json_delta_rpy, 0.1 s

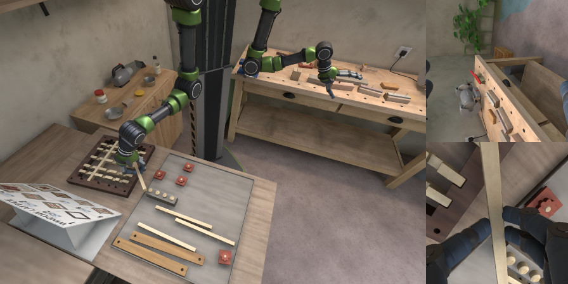R 242 -570 96, 0 14 -99, -1 99 14, 7, tips 0 -13 144, 12 12 147, -12 12 147. L 402 521 317, 66 62 -42, -31 -28 -91, 126, tips 0 75 145, 12 -74 147, -12 -74 147. Base. Camera 835 -545 882, -56 35 -75, 49 87 4

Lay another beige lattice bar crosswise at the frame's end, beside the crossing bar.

{"right": {"position": {"x": -17.4, "y": -14.9, "z": 0.0}, "rotation": {"roll": 0.2, "pitch": 0.0, "yaw": -3.7}, "grip": 0.00}}
